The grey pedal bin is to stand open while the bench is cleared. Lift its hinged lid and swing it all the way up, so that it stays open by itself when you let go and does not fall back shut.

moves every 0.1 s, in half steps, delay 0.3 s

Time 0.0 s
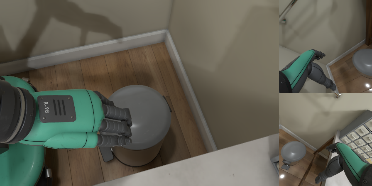C564 R480592284500600500596500528096t515488623i521606624m504606625r487607622l472604602e415559203 L478607384500600499404500473096t515512623i521394624m504394625r487393622l472396602e389607402

hold
R497510507504506502500
R495528517511514505500
R491548531522524509500
R486566540530534512500
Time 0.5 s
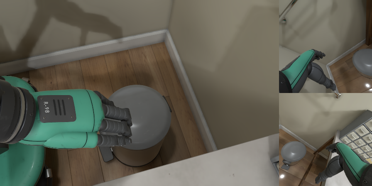C564 R480593284499600501596501527096t515488623i521606624m504606625r487607622l472604602e415559203 L478607384500600499404500473096t515512623i521394624m504394625r487393622l472396602e388607402

R479574545535542515500
R472576547539546516500
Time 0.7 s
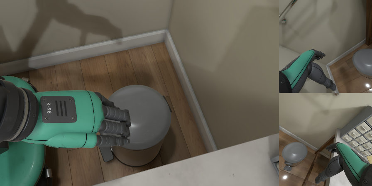C564 R479597287496600508598502519096t515488623i521606624m504606625r487607622l472604602e416560204 L478607384500600499404500473096t515512623i521394624m504394625r487393622l472396602e388607402

R466574544541548517500
R464572539541550517500
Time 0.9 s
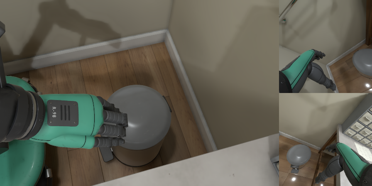C564 R477605292493598521600506505096t515488623i521606624m504606625r487607622l472604602e415568206 L478607383500600499404500473096t515512623i521394624m504394625r487393622l472396602e388607402

R459568535542550518500
R457564530542550518500
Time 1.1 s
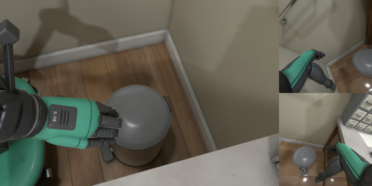C564 R474613298492593536599513489096t515488623i521606624m504606625r487607622l472604602e412576208 L478607383500600499404500473096t515512623i521394624m504394625r487393622l472396602e389607402

R457562525542552518500
R456562523542552518500
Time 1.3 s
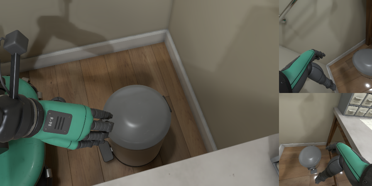C564 R470619302494586551594522474096t515488623i521606624m504606625r487607622l472604602e405584210 L478607383500600499404500473096t515512623i521394624m504394625r487393622l472396602e389607402

R456562518542552518500
R455562514542550518500e391530539
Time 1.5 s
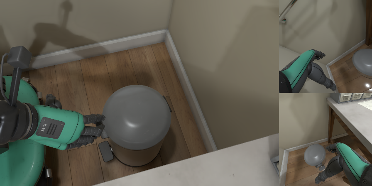C564 R465625305499577564587533462096t515488623i521606624m504606625r487607622l472604602e397590213 L478607383500600499404500473096t515512623i521394624m504394625r487393622l472396602e389607402

R459564511544550518500e390520545
R462568508544552518500e391514554
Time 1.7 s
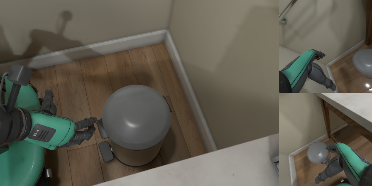C564 R461631308507567574576545453096t515488623i521606624m504606625r487607622l472604602e385595217 L478607383500600499404500473096t515512623i521394624m504394625r487393622l472396602e389607402

R465572505542552518500
R470578505542550518500
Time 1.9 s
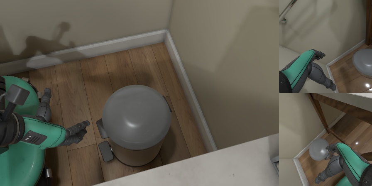C564 R457637309517555582564557448096t515488623i521606624m504606625r487607622l472604602e374597221 L478607383500600499404500473096t515512623i521394624m504394625r487393622l472396602e389608402

R479584504542550518500
R486592503542550518500
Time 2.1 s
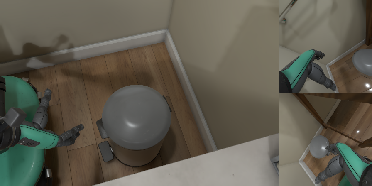C564 R454644310529543585550569448096t515488623i521606624m504606625r487607622l472604602e363598228 L478607383500600499404500473096t515512623i521394624m504394625r487393622l472396602e389607402

R494598504540548519500e468520576
R502604505538546518500e492526570
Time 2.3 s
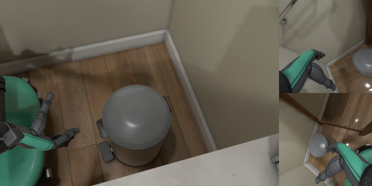C564 R453652310542533585536580452096t515488623i521606624m504606625r487607622l472604602e355599236 L478607383500600499404500473096t515512623i521394624m504394625r487393622l472396602e389607402

R512610507537544515500e513534568
R518614510535542515500
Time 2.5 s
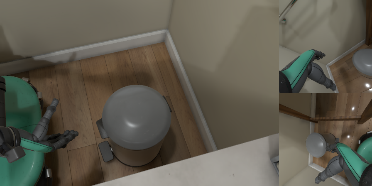C564 R452662311555523580522588459096t515488623i521606624m504606625r487607622l472604602e351601244 L478607383500600499404500473096t515512623i521394624m504394625r487393622l472396602e388607402

R524612510531536513500
R530606512527532513500 L500498500
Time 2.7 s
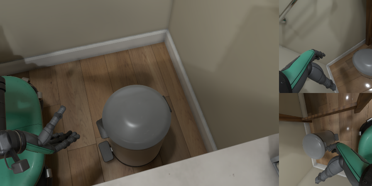C564 R455676311568515572509595472096t515488623i521606624m504606625r487607622l472604602e352604251 L478607383500600499404500473096t515512623i521394624m504394625r487393622l472396602e388607402

R528594510523526512500
R524578510518522510500
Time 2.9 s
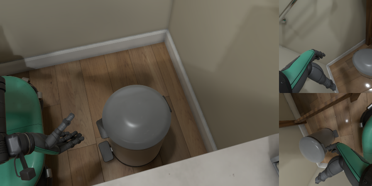C564 R458687312576510564502598482096t515488623i521606624m504606625r487607622l472604602e356609257 L478607384500600499404500473096t515512623i521394624m504394625r487393622l472396602e388607402

R519560506512516507500
R514540508508510506500
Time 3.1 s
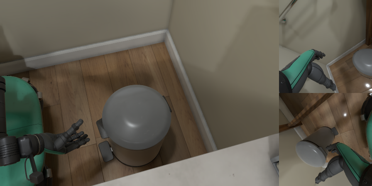C564 R460695313581508559498599489096t515488623i521606624m504606625r487607622l472604602e364613260 L478607384500600499404500473096t515512623i521394624m504394625r487393622l472396602e388607402

R508522501
R503508499501502503500
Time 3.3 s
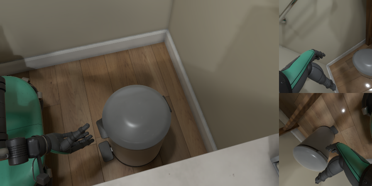C564 R463701314584507554496600494096t515488623i521606624m504606625r487607622l472604602e369615263 L478607383500600499404500473096t515512623i521394624m504394625r487393622l472396602e388607402

hold
R500500500499500502500
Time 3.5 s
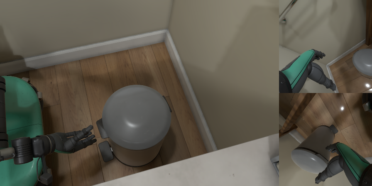C564 R464704314585507552494600496096t515488623i521606624m504606625r487607622l472604602e373616263 L478607384500600499404500473096t515512623i521394624m504394625r487393622l472396602e388607402

hold
hold
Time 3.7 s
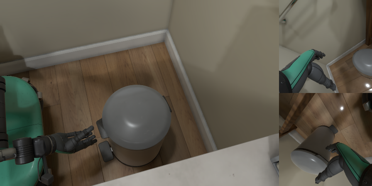C564 R464704314585507552494600496096t515488623i521606624m504606625r487607622l472604602e373616263 L478607383500600499404500473096t515512623i521394624m504394625r487393622l472396602e388607402

hold
hold
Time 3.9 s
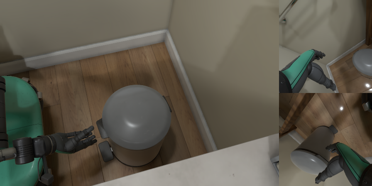C564 R464704314585508552493600496096t515488623i521606624m504606625r487607622l472604602e373616263 L478607383500600499404500473096t515512623i521394624m504394625r487393622l472396602e388607402

hold
R502498501
R513490510
R526484520e509504510
R536482524e519506512
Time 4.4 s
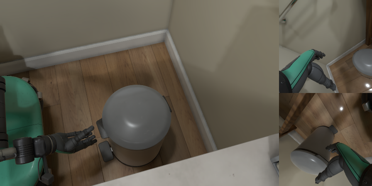C564 R464704314585508552493600496096t515488623i521606624m504606625r487607622l472604602e372616263 L478607383500600499404500473096t515512623i521394624m504394625r487393622l472396602e388607402

R537486520e521506513
R527484513e510502513
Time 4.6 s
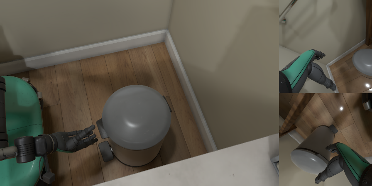C564 R466703316585508552493600496096t515488623i521606624m504606625r487607622l472604602e373616265 L478607383500600499404500473096t515512623i521394624m504394625r487393622l472396602e389607402

R510480506e494500504
R502470501500498500500e482496497
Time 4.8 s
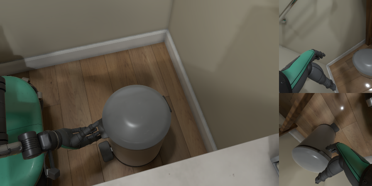C564 R470701318585508552493600496096t515488623i521606624m504606625r487607622l472604602e375617266 L478607384500600499404500473096t515512623i521394624m504394625r487393622l472396602e389607402

R498462499501496498500e476494490
R500442500504494495500e471492481
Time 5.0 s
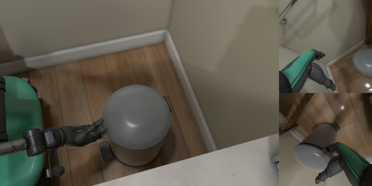C564 R472699319585508552493600496096t515488623i521606624m504606625r487607622l472604602e375617267 L478607384500600499404500473096t515512623i521394624m504394625r487393622l472396602e389607402

R502426501505490493500
R511410505505488493500i500498501
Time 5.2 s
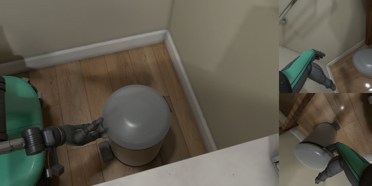C564 R472696319584508553493600496096t515488623i521607624m504606625r487607622l472604602e373616266 L478607383500600499404500473096t515512623i521394624m504394625r487393622l472396602e389607402

R518404508506488492500
R526402511506490492500
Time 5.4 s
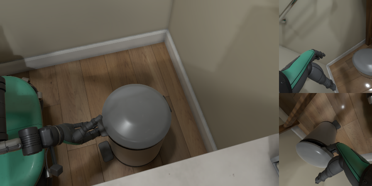C564 R472688319583505556495600497096t515488623i521607624m504606625r487607622l472604602e369615263 L478607384500600499404500473096t515512623i521394624m504394625r487393622l472396602e389607402

R531404513506490492500e506496474
R541406517505492493500i500498501e518502482
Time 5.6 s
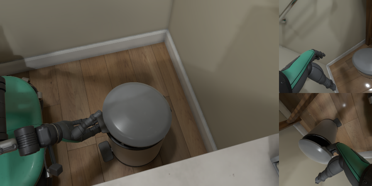C564 R473678320580503559498600499096t515488623i521607624m504606625r487607622l472604602e368614259 L478607383500600499404500473096t515512623i521394624m504394625r487393622l472396602e389607402

R550408521505492493500e530506491
R555414523504494495500i499497501e540510502
